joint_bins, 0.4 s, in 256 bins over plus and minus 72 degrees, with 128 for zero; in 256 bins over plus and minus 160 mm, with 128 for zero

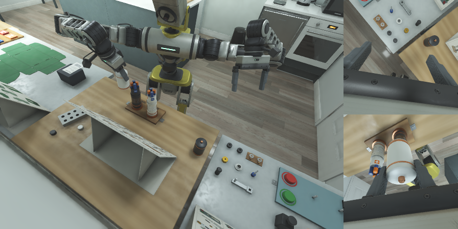R joints 117 47 -92 105 132 -101 -85, 343 -160 258, -29 18 -94, -53 -85 0, 51. L joints 134 85 -89 127 -85 110 -121, 337 373 304, 45 16 -88, 34 -94 0, 110. Torso joints 378. Base. Camera 901 140 704, -65 -7 -75, -19 98 7

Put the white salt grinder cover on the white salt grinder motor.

127 89 135 111 132 123 104 100 128 128 128 128 128 128 128 255 128 128 128 128
